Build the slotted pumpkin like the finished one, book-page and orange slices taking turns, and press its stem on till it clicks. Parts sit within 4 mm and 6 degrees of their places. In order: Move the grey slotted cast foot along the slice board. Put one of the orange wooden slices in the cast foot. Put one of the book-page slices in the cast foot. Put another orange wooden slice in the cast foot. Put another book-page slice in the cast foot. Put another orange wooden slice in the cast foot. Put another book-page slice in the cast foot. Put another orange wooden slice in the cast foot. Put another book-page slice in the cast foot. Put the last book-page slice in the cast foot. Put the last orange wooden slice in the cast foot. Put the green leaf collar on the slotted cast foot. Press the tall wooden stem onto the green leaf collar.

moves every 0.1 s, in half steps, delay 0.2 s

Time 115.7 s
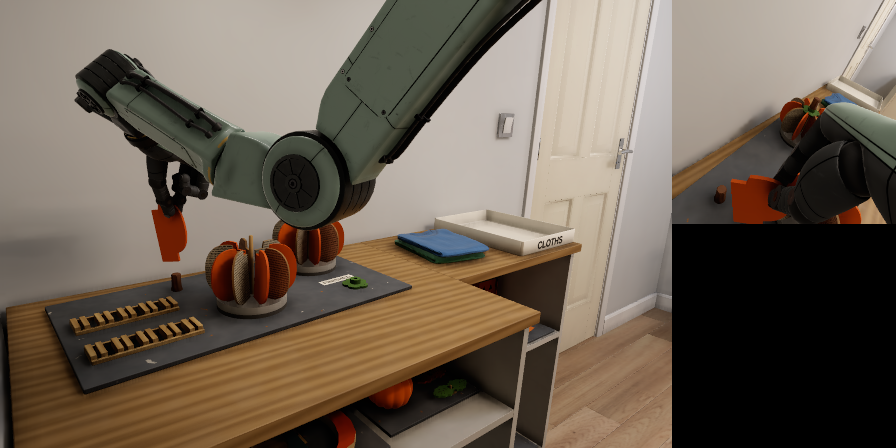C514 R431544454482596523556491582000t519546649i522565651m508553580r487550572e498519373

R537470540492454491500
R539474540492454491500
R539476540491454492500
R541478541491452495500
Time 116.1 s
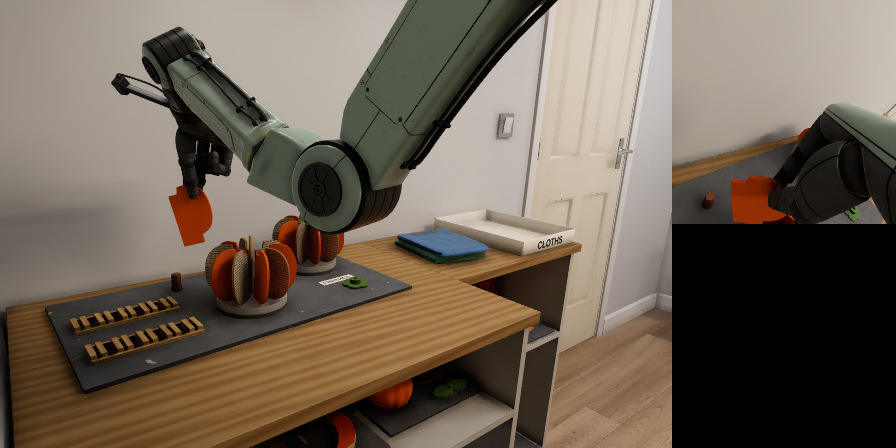C514 R439537463484598511524493597000t519546649i522565651m508553580r487550571e505522378

R541478541490452497500
R544482541490450497500
R545488540488450498500
R545494540487450500500
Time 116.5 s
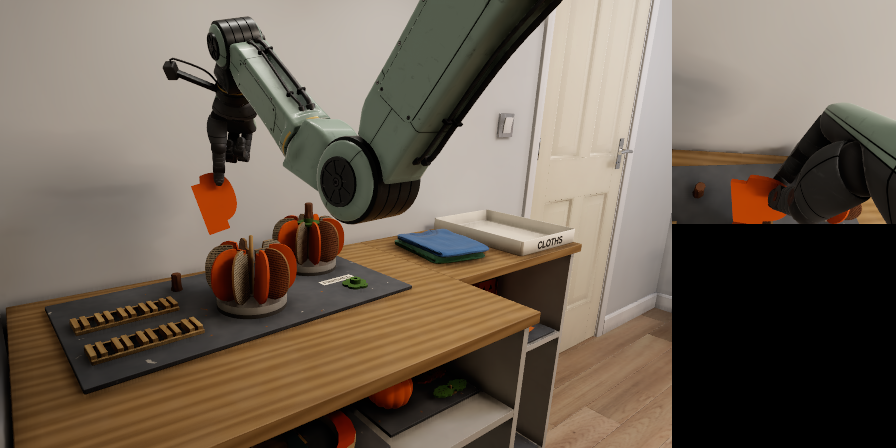C514 R448532471486599498487501599000t519546649i522565651m508553580r487550571e512521386

R544498541486450501500
R542504540486450504500
R540514536485450509500
R536526532485450511500
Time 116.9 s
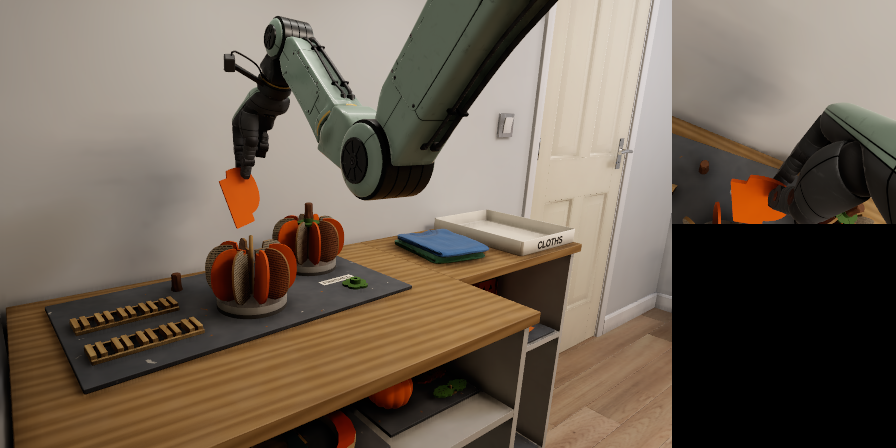C514 R458531480490598483450510586000t519546649i522565651m508553580r487550571e518516399

R528536528486452514500
R519544521489458517500
R514548514490464518500
R509552508492470516500
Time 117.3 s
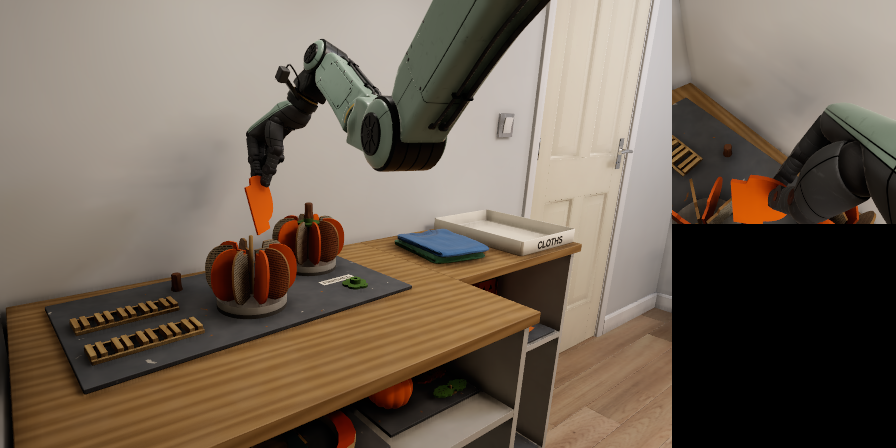C514 R465537486490595469421512560000t519546649i522565651m508553580r487550571e525509411

R504554501493476518500
R503556497494478516500
R499558489495482512500
R497556482498488509500
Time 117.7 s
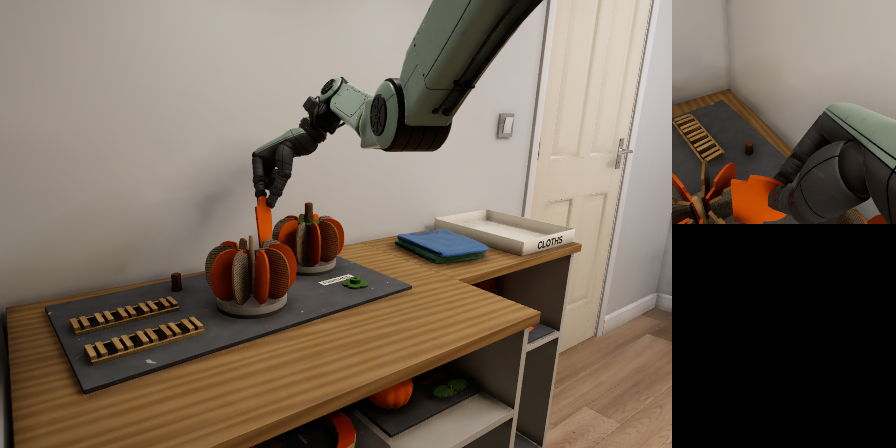C514 R467551487486590460408502538000t519546649i522565651m508553580r487550571e529501420

R495546481501494506500
R497532482
R499516489
hold
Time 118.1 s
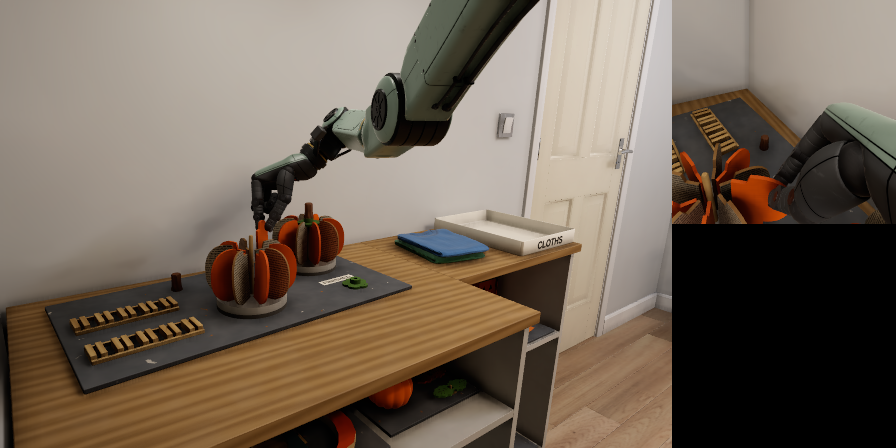C514 R466560483484589458405499533000t519546649i522565651m508553580r487550571e529501420

hold
R498502493500502500500
R497504487500504503500
R499506486500504503500
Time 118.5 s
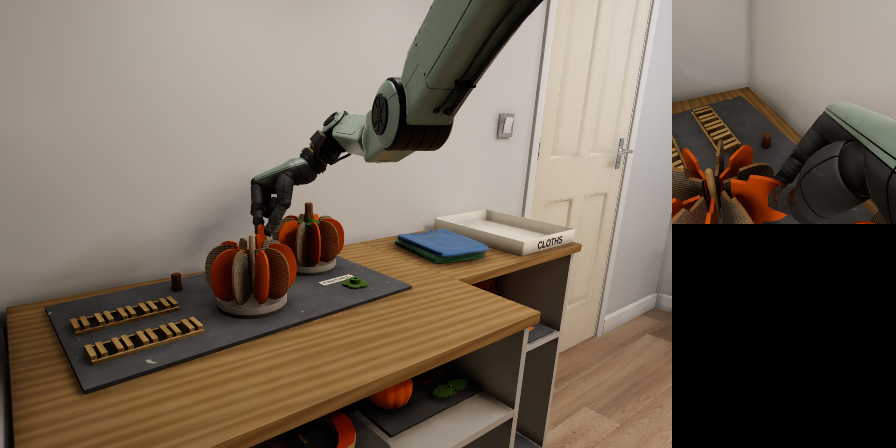C514 R466562482484589458406499533000t519546649i522565651m508553580r487550571e529504418

R500506490499504502500
R499506494
R500510497
R498514499
